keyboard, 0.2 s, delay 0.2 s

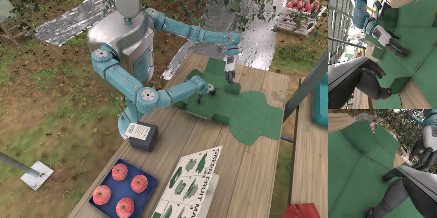R 208 794 714, 2 100 1, 78 -2 62, 96, tips 16 -8 122, 21 104 125, 4 107 125. L 361 702 770, 38 91 -20, 47 0 88, 39, tips 15 -20 124, 21 -74 125, 4 -76 125. Base. Camera 810, -5 78 63, 100 6 0

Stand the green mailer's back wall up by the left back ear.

R> x1 L> thumb 0 2 0 index 0 -1 0
